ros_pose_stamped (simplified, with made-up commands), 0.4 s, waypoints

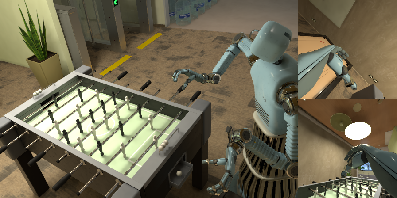R 465 -321 464, 74 51 -43, 60 -23 76, 52, tips 16 53 128, 25 122 127, 6 122 127, -11 123 122, -27 126 106. L 486 316 401, 95 -15 -29, -10 -98 16, 108, tips 16 -23 126, 25 -155 127, 7 -155 127, -11 -156 122, -28 -156 103. Camera 718 1067 1393, -3 -81 -59, -99 12 -12
right_pose: {position: {x: 0.4653, y: -0.3215, z: 0.4639}, orientation: {x: 0.586, y: 0.610, z: 0.523, w: 0.108}}
right_gripper: {position: 0.0525}
right_thumb: {thumb_x: 0.0162, thumb_y: 0.0531, thumb_z: 0.1278}
right_index: {index_x: 0.0247, index_y: 0.1218, index_z: 0.1274}
right_middle: {middle_x: 0.0063, middle_y: 0.1224, middle_z: 0.1272}
right_ring: {ring_x: -0.0112, ring_y: 0.1229, ring_z: 0.1224}
right_little: {little_x: -0.0275, little_y: 0.1257, little_z: 0.1060}
left_pose: {position: {x: 0.4858, y: 0.3158, z: 0.4014}, orientation: {x: 0.803, y: 0.004, z: 0.589, w: 0.094}}
left_gripper: {position: 0.1080}
left_thumb: {thumb_x: 0.0161, thumb_y: -0.0229, thumb_z: 0.1263}
left_index: {index_x: 0.0249, index_y: -0.1553, index_z: 0.1273}
left_middle: {middle_x: 0.0065, middle_y: -0.1551, middle_z: 0.1273}
left_ring: {ring_x: -0.0114, ring_y: -0.1558, ring_z: 0.1225}
left_little: {little_x: -0.0280, little_y: -0.1557, little_z: 0.1031}

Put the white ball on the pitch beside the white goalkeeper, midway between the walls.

right_pose: {position: {x: 0.4452, y: -0.2392, z: 0.4206}, orientation: {x: 0.439, y: 0.776, z: 0.449, w: 0.063}}
right_gripper: {position: 0.0495}
right_thumb: {thumb_x: 0.0163, thumb_y: 0.0565, thumb_z: 0.1278}
right_index: {index_x: 0.0247, index_y: 0.1225, index_z: 0.1274}
right_middle: {middle_x: 0.0063, middle_y: 0.1222, middle_z: 0.1273}
right_ring: {ring_x: -0.0112, ring_y: 0.1226, ring_z: 0.1223}
right_little: {little_x: -0.0274, little_y: 0.1259, little_z: 0.1061}
left_pose: {position: {x: 0.4859, y: 0.3157, z: 0.4012}, orientation: {x: 0.802, y: 0.004, z: 0.589, w: 0.094}}
